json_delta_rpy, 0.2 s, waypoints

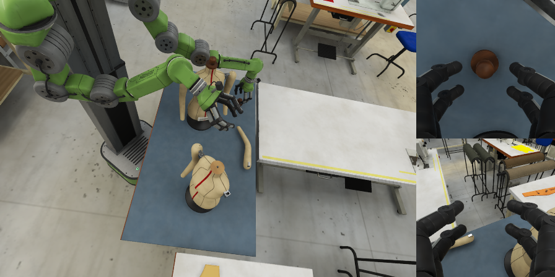R 622 64 458, 91 12 -40, 14 -99 1, 55, tips 19 -36 146, 18 36 146, -18 36 146, -18 -36 146. L 505 534 66, 1 -3 -100, 86 -50 2, 61, tips 19 38 146, 18 -39 146, -18 -38 147, -18 39 146. Base. Camera 723 -366 1049, -18 46 -87, 79 59 15

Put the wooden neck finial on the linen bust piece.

{"right": {"thumb": {"thumb_x": 0.0, "thumb_y": 0.1, "thumb_z": 0.0}, "index": {"index_x": 0.0, "index_y": 0.1, "index_z": -0.1}, "middle": {"middle_x": 0.0, "middle_y": 0.5, "middle_z": -0.1}, "ring": {"ring_x": 0.0, "ring_y": 0.1, "ring_z": 0.1}}, "left": {"position": {"x": -1.8, "y": 1.1, "z": -8.0}, "rotation": {"roll": 1.2, "pitch": 0.5, "yaw": 0.8}, "thumb": {"thumb_x": 0.0, "thumb_y": 0.2, "thumb_z": 0.0}, "middle": {"middle_x": 0.0, "middle_y": -0.3, "middle_z": 0.0}, "ring": {"ring_x": 0.0, "ring_y": 0.3, "ring_z": 0.0}}}
